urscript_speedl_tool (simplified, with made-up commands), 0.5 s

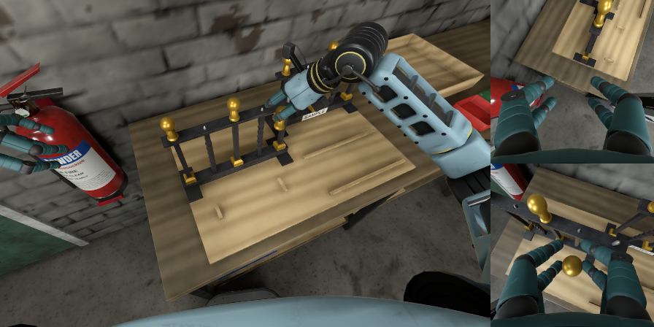R 83 373 417, -42 82 39, 69 1 73, 24, tips 18 -20 131, 19 20 131, -19 22 131, -19 -22 131. L -385 343 268, 40 82 42, 73 0 -69, 51, tips 18 34 131, 19 -34 131, -19 -34 131, -19 34 131. Base. Head -6 56. Camera 696, 0 83 55, 100 0 0

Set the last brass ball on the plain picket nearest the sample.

right: speedl(in_tool([0.089, 0.147, 0.001, -0.33, 0.00, 0.46]), a=5)
right: rq_move(201)
right: set_thumb([0.000, 0.000, 0.000])
right: set_index([0.000, 0.000, 0.000])
right: set_middle([0.000, -0.002, 0.000])
right: set_ring([0.000, 0.004, 0.000])
left: speedl(in_tool([0.000, 0.000, 0.000, 0.00, 0.00, 0.00]), a=5)
left: rq_move(139)
left: set_thumb([0.000, 0.000, 0.000])
left: set_index([0.000, 0.000, 0.000])
left: set_middle([0.000, 0.000, 0.000])
left: set_ring([0.000, 0.000, 0.000])
set_base([0.000, 0.000, 0.000])
set_head([0.00, 0.00])
